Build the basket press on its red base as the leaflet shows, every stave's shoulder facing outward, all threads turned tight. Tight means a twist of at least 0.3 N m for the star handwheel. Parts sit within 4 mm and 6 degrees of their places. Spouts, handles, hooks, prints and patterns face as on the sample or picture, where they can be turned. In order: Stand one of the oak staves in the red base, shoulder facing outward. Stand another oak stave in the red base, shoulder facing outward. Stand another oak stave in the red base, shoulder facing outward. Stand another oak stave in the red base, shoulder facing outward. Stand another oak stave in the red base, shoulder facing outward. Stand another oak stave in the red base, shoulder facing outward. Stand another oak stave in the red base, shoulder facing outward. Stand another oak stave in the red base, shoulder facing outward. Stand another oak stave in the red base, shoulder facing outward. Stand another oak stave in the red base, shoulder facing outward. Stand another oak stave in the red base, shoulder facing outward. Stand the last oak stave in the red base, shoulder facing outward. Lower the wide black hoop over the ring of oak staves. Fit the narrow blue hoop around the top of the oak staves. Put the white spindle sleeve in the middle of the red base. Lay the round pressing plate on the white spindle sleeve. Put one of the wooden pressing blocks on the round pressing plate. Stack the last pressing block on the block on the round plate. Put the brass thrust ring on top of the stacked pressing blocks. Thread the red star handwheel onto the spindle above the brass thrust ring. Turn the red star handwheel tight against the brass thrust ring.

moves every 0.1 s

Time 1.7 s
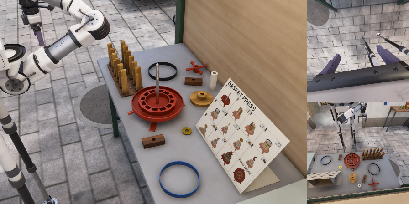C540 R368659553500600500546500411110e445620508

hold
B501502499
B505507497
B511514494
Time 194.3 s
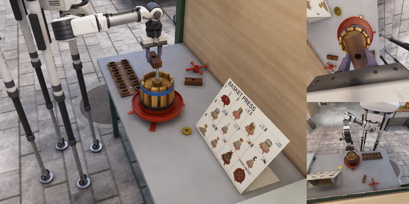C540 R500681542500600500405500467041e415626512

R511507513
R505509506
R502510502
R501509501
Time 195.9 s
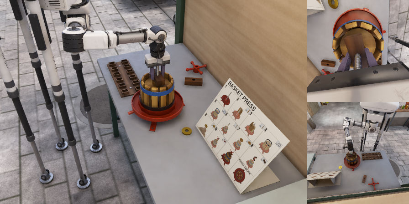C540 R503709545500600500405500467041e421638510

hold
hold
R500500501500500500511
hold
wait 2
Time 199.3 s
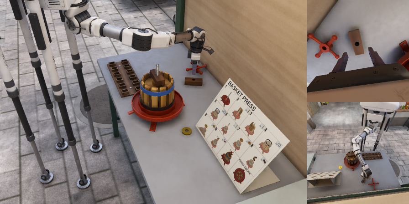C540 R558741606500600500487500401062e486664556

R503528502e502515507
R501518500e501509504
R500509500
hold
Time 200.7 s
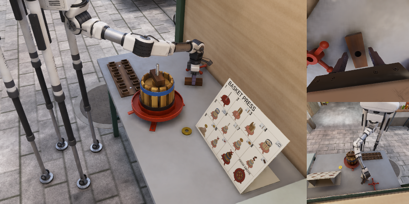C540 R559759606500600500488500401062e486673560

R500506500
hold
R500500500
R500500500500500500460
R500500500500500500460
R500500500500500500460
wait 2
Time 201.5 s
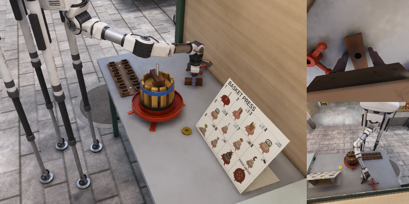C540 R559760606500600499488500401062e486675560

hold
R500500500500500500460
R500500500500500500460
R500500500500500500490
R500500500500500500490
R500500500500500500490
hold
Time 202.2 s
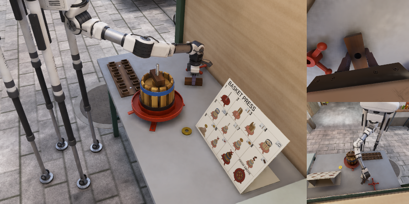C540 R559760606500600499487499401041e486674560

hold
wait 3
R500493500
R500484500
R500469499e500482493
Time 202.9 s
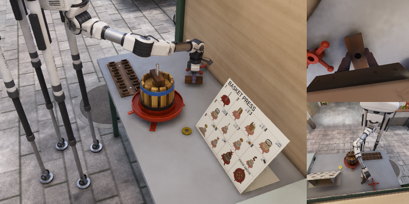C540 R559756606500600499488499401041e486673559

R500456498e501473492
R497444494e496468485
R492438489500498501500
R487439480500496501500e486466474
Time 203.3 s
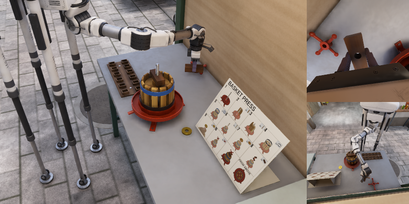C540 R557731603500600500489500401041e484660553

R482443473500495501500e482467471
R476449466500493500500e474469465
R472456461500492500500e467474462
R470460456500492501500e464478463
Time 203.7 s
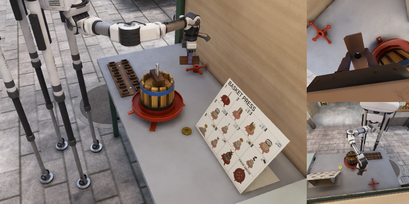C540 R548713590501600499498499400041e473647538

R468462455500491501500e461479465
R468464454500491501500e460482468
R468464454500491501500e458484471
R468464454500491500500e457485474
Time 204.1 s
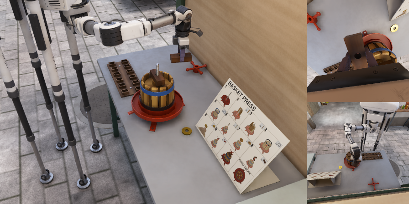C540 R532695568500600499513499401041e456639524

R469464455500491500500e457485478
R470466456501492501500e458486482
R471468458500492501500e462488486
R474471463500493500500e466491489
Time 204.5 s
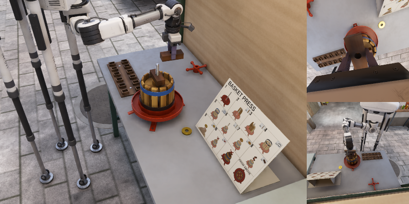C540 R519680550500600500525500403041e438633516

R479476469500494500500e472493492
R483484475500495500500e479497494
R487492481500496501500e484498496
R492504488
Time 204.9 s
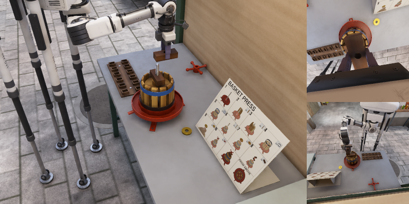C540 R512674540500600500532500405041e428631513

R495513493500499500500
R498515498
R500511499
R500506500
